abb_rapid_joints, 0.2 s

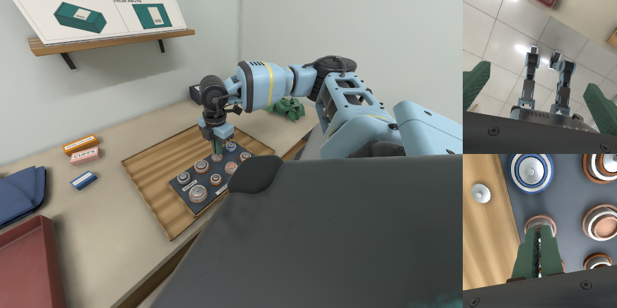R joints 137 78 -107 121 -89 86 -38, 422 -385 56, 1 1 -100, -98 17 0, 5. L joints 156 34 -78 115 130 -104 89, 345 122 320, 0 0 -100, 0 -100 0, 110. Torso joints 334. Base. Head -60 45. Camera 179 -70 437, 36 -61 -71, -86 -51 0
T_ROB_R: MoveAbsJ [136.7,77.8,-106.8,120.7,-88.5,85.8,-37.6], vmax, fine, tool0;
T_ROB_R: g_MoveTo 4.9;
T_ROB_L: MoveAbsJ [156.0,34.2,-77.9,114.6,129.8,-104.1,88.7], vmax, fine, tool0;
T_ROB_L: g_MoveTo 110.0;
Set_torso [334.1];
Set_base [0.0,0.0,0.0];
Set_head [-59.5,45.3];

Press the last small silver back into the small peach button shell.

T_ROB_R: MoveAbsJ [136.5,77.8,-106.9,120.6,-88.7,85.6,-37.6], vmax, fine, tool0;
T_ROB_R: g_MoveTo 0.0;
Set_base [0.0,-0.1,0.0];
Set_head [-59.5,45.2];
